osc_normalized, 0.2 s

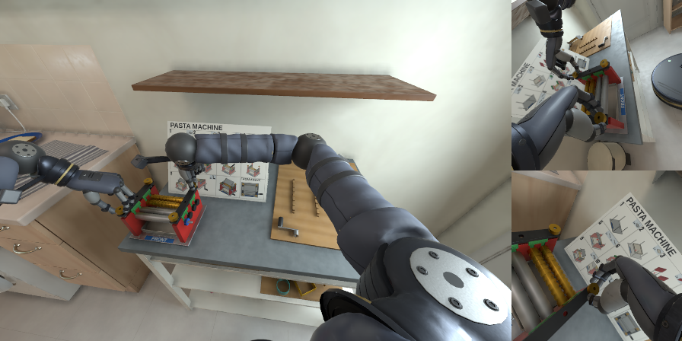R 603 -103 141, 0 1 -100, 97 -24 0, 18, tips 15 28 124, 24 61 125, 6 62 125, -10 43 56, -22 42 51. L 614 108 142, 0 0 -100, 24 97 0, 18, tips 15 -29 124, 24 -62 125, 6 -62 126, -10 -43 56, -22 -41 51. Base. Head -33 39. Camera 123 -48 546, 65 -43 -63, -55 -84 0

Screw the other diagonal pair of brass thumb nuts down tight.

[-0.003, 0.002, 0.000, -0.004, -0.009, -0.176, 0.59, -0.010, -0.045, 0.010, 0.010, 0.031, 0.008, 0.000, 0.031, 0.009, 0.000, 0.000, 0.000, 0.000, 0.000, 0.000, 0.000, -0.002, 0.003, -0.006, 0.002, -0.166, 0.59, 0.004, 0.050, 0.010, -0.003, -0.030, 0.007, 0.000, -0.033, 0.010, 0.000, 0.000, 0.000, 0.000, 0.000, 0.000, 0.000, 0.000, 0.000, 0.000, 0.000]
